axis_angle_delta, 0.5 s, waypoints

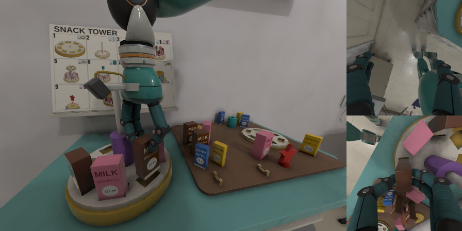R 396 -129 133, -1 -1 -100, 95 32 -1, 25, tips 0 -22 145, 12 20 146, -12 20 147. L 312 325 322, 0 0 -100, 0 -100 0, 126, tips 0 75 145, 12 -74 147, -12 -74 147. Base. Head -35 18. Camera 184 -53 263, 78 -54 -31, -57 -82 0

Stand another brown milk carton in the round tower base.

right position: -0.2 0.1 -0.6; rotation: 0.01 -0.07 1.00 1.4; gripper: 1.0; thumb: 0.0 1.4 -0.5; index: 0.0 -1.1 -0.4; middle: 0.0 -1.2 -0.4
left position: 0.0 0.0 0.0; rotation: -0.18 -0.98 0.00 1.0
base: 0.0 0.0 0.0
head: 0.1 0.0
